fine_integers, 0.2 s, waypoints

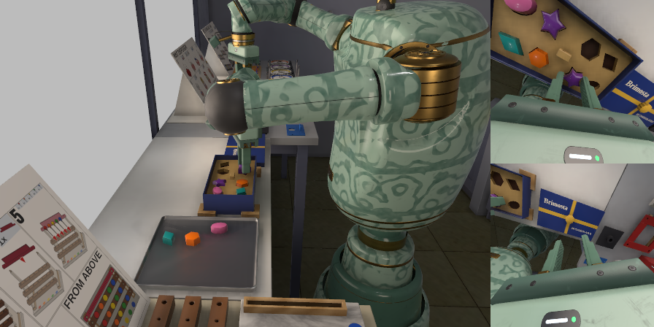R 380 -282 1072, 0 0 -100, 50 -87 0, 36. L 372 -43 922, 0 0 -100, 28 -96 0, 32. Base. Camera 332 873 1367, 4 -90 -43, -100 -3 -1
37996,-28154,107184,-30350,-8051,-83,3575,37167,-4335,92153,31068,4413,53,3211,0,0,0

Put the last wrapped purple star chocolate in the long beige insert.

37927,-28086,107258,-30352,-8052,-83,3575,37167,-4335,91353,31043,4372,63,4211,-11,0,2
